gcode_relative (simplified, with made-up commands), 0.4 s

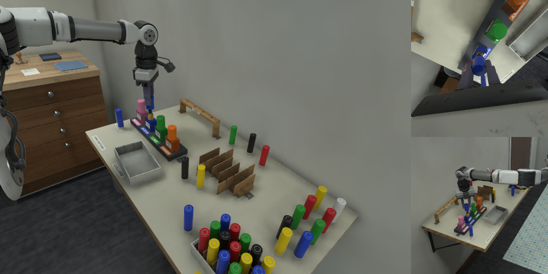R 689 343 145, 0 0 -100, -71 -70 0, 27. Base. Camera 323 -357 521, 57 60 -56, 76 -65 7

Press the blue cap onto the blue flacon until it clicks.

G91 G1 X0.1 Y0.2 Z-20.9 A0.4 B-0.9 C0.0 S0.0
